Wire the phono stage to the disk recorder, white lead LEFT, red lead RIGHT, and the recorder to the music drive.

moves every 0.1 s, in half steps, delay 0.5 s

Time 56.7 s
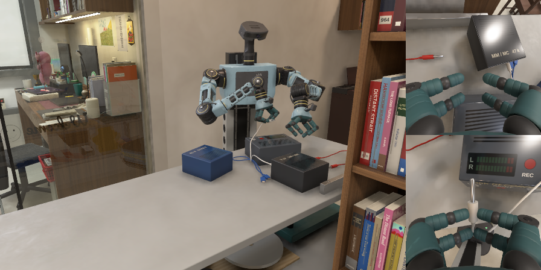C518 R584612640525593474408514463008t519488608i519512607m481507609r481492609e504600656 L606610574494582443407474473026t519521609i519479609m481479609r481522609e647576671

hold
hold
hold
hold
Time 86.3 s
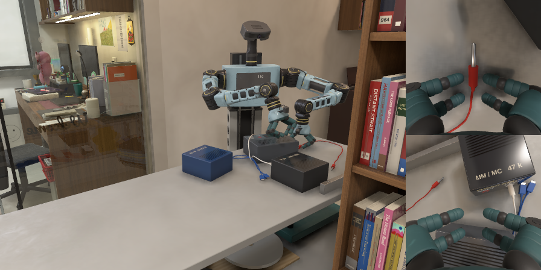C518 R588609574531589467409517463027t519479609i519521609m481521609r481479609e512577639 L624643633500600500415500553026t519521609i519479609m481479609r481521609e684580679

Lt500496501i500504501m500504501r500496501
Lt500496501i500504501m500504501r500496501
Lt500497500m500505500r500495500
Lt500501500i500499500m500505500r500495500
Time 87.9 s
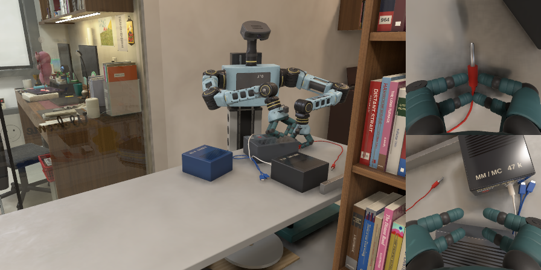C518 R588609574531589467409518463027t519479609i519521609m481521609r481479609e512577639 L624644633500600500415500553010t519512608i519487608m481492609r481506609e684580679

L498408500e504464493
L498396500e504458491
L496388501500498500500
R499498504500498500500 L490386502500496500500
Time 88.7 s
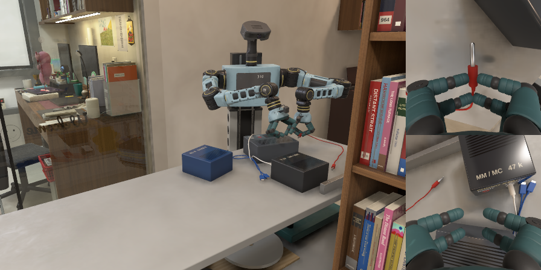C518 R588609574530589467409517463027t519479609i519521609m481521609r481479609e512577639 L624626633500600500415500553008t519512608i519487608m481493609r481506609e685574678

L409498514491460514500
L409504514491460514500
L409506516491460514500
R499498504 L409506516490462517500
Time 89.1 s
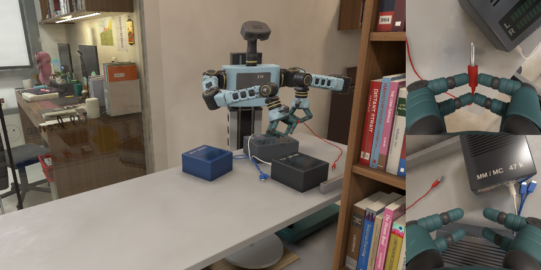C518 R588609575531589467409517462027t519479609i519521609m481521609r481479609e512577639 L618610634498600497411500545008t519512608i519487608m481493609r481506609e684569675

L409508516490462517500
R499498504500498498500 L409508514492462518500
L409508514494462518500
L411506513495462520500
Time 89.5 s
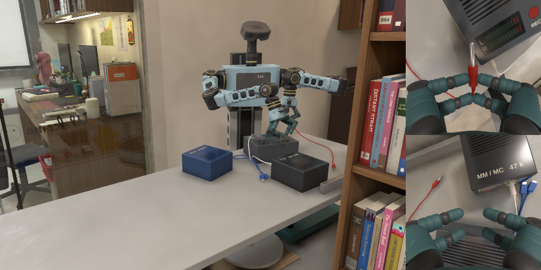C518 R588610575531589467409517462027t519479609i519521609m481521609r481479609e512577639 L600609636491599489402493519008t519512608i519487608m481493609r481506609e676570666

L417506514495464520500
R499498504 L429504513494470518500
L447502511495478514500
L465502507498484509500
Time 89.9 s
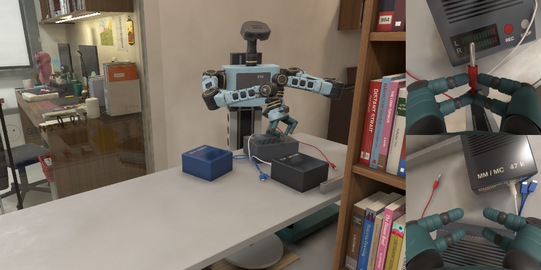C518 R588609575531589467409518462027t519479609i519521609m481521609r481479609e512577639 L584611638485597481401484497008t519512608i519487608m481493609r481506609e666573659

L479502505
L490500502499496502500
hold
hold
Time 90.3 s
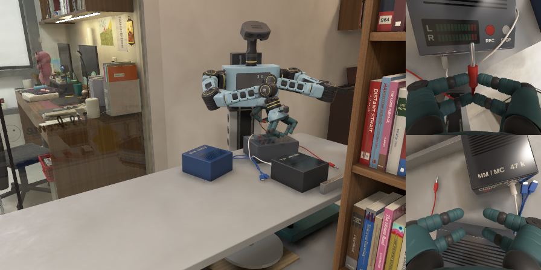C518 R588609575532589467410518461027t519479609i519521609m481521609r481479609e512577639 L571612639479594474406474479008t519512608i519487608m481493609r481506609e657575654

hold
hold
hold
L500500502
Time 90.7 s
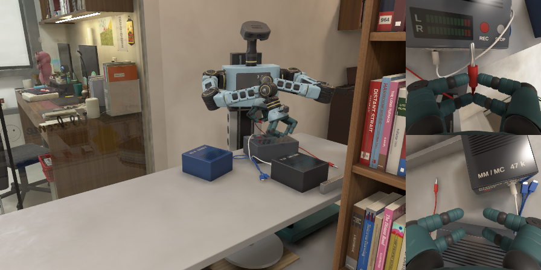C518 R588609575532589467410518461027t519479609i519521609m481521609r481479609e512577639 L568612639479594473407472475008t519512608i519487608m481493609r481506609e654576653

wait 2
R501512504 L491514514507500494500
R501528504 L482530529512502489500
R501542506 L471552542520504481500
R499546504500498500500 L466566547523506476500
R499546506 L471576540525504475500
R499542506 L481580525523502478500
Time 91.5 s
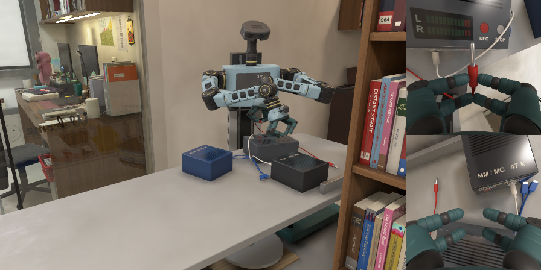C518 R588610575532589467410518461027t519479609i519521609m481521609r481479609e512578639 L568612640479594473407472475008t519512608i519487608m481493609r481506609e654576653

R499536506 L499574504520500483500
R499528504 L514562488517500486500
R499524504 L527538475
R499522506 L532516470
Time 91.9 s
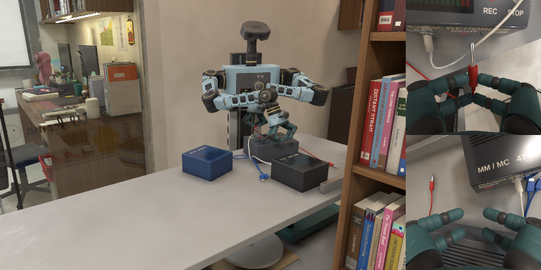C518 R589618576532589468410518461027t519479609i519521609m481521609r481479609e511582640 L563623647491599486404488475008t519512608i519487608m481493609r481506609e643579650

R501514504 L527502469
R501506504 L518498473
L509498477
L505500480
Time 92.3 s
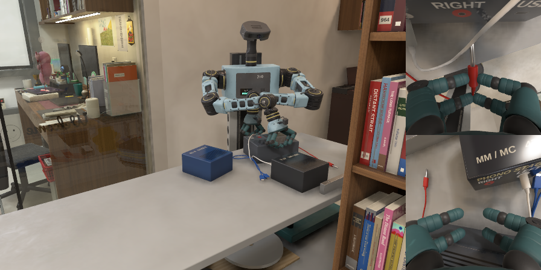C518 R588624576532589468410518461027t519479609i519521609m481521609r481479609e511585641 L564635646501600498403500474008t519512608i519487608m481493609r481506609e640583651

L503500487
hold
L502498500
hold
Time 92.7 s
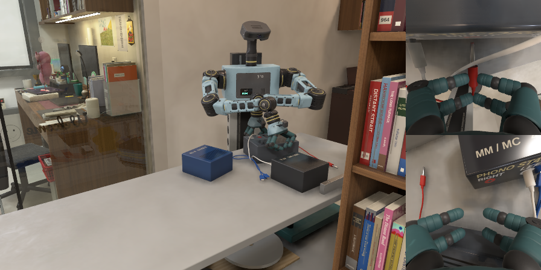C518 R589625577532589468410518461027t519479609i519521609m481521609r481479609e511585641 L568635642501600498403500475008t519512608i519487608m481493609r481506609e643582651

hold
hold
hold
hold
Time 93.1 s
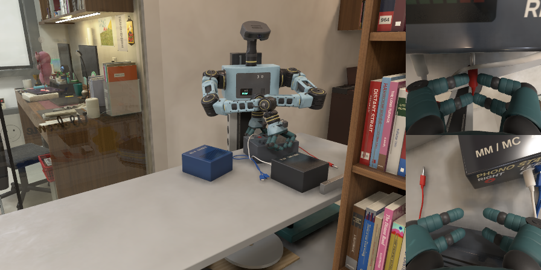C518 R588625577532589468410518461027t519479609i519521609m481521609r481479609e511586641 L569636639501600498403500474008t519512608i519487608m481493609r481506609e644582651

R500498502
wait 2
R499498504 L502498493t500490492i500516488m500516486r500484486
R500498508 L506498482t500484485i500523476m500523474r500478474
R498500511 L508500473t500482482i500525471m500524468r500476468
R497500513 L509500471m500524468
R497500513 L509500469t500483484m500524469r500477469
R497500511 L509498471r500477470
R499502506 L506500482
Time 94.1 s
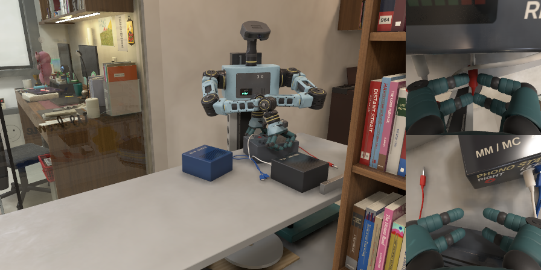C518 R589625577532589468410518461027t519479609i519521609m481521609r481479609e511585641 L569635639501600498403500475008t519511608i519488608m481494609r481505608e644582651

R500506500 L501500498
R503506495 L499500506
R502506493 L498500511
R502504493
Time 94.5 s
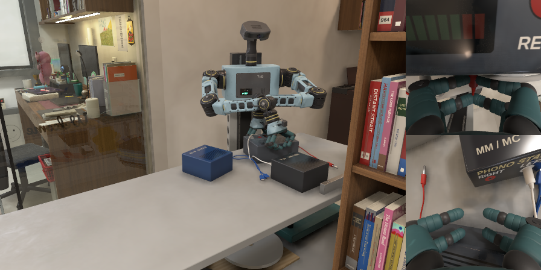C518 R588625578532589468410518461027t519479609i519521609m481521609r481479609e510586641 L570635635501600498403500475005t519510606i519489607m481495608r481504608e644581651

L498498511
R501496504
hold
hold
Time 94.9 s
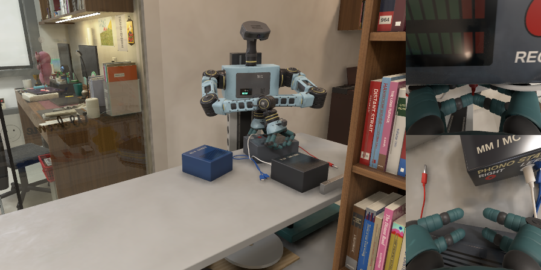C518 R588625578532589469410519461027t519479609i519521609m481521609r481479608e510586641 L570635634501600497403500474005t519510606i519489607m481495608r481504608e645581651

hold
hold
hold
R499498504
